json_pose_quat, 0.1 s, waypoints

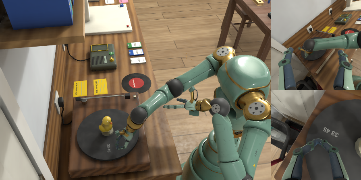R 568 117 115, 53 29 -79, 48 -88 0, 0, tips 0 -1 95, 0 5 97. L 357 100 342, 73 -57 -38, -69 -61 -39, 83, tips 0 50 96, 0 -49 97. Camera 582 716 1053, -10 -70 -71, -99 14 0
{"right": {"position": [0.568, 0.117, 0.115], "rotation": [0.078, -0.918, -0.234, -0.311], "gripper": 0.000, "thumb": [0.000, -0.001, 0.095], "index": [0.000, 0.005, 0.097]}, "left": {"position": [0.357, 0.100, 0.342], "rotation": [0.065, 0.708, -0.436, 0.552], "gripper": 0.083, "thumb": [0.000, 0.050, 0.096], "index": [0.000, -0.049, 0.097]}}

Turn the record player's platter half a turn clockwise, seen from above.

{"right": {"position": [0.556, 0.112, 0.147], "rotation": [0.096, -0.903, -0.250, -0.335], "gripper": 0.065, "thumb": [0.000, -0.048, 0.097], "index": [0.000, 0.047, 0.097]}, "left": {"position": [0.356, 0.100, 0.342], "rotation": [0.064, 0.707, -0.436, 0.553]}}
